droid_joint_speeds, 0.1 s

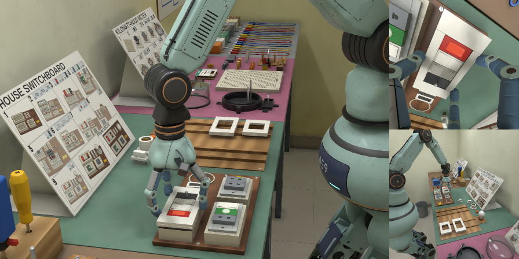R joints -11 35 105 -2 33 38, 467 98 57, -1 1 -100, 90 -43 -1, 87, tips 0 -59 148, 40 24 147, -42 25 147. Torso joints 285. Base. Camera 613 1020 611, -19 -90 -39, -98 22 -3

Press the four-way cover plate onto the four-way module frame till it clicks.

[0.00, 0.04, 0.00, 0.00, -0.04, 0.00, 0.49, 0.000, 0.000, 0.000, 0.000, 0.000, 0.000, 0.000, 0.000, 0.000, 0.000, 0.000, 0.000, 0.00]
